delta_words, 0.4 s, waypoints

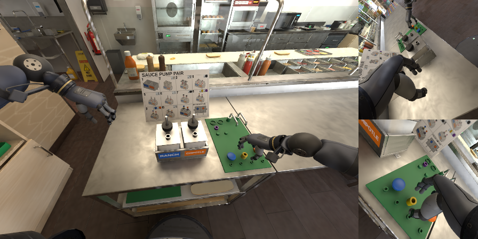R 318 504 290, 0 100 0, -45 0 89, 50, tips 15 15 125, 24 79 126, 6 79 126, -10 40 66, -22 39 59. L -300 330 326, 0 100 -1, -100 0 -4, 44, tips 15 -17 124, 23 -76 126, 6 -77 125, -10 -40 66, -21 -39 59. Base. Camera 562, 0 71 71, 100 0 0

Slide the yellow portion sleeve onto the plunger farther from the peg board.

R right 1 down 20 close 12t500505500i500494500m500493500r500500500l500500500 L right 0 close 1t500501500i500500500m500500500r500500500l500499499 B500500500
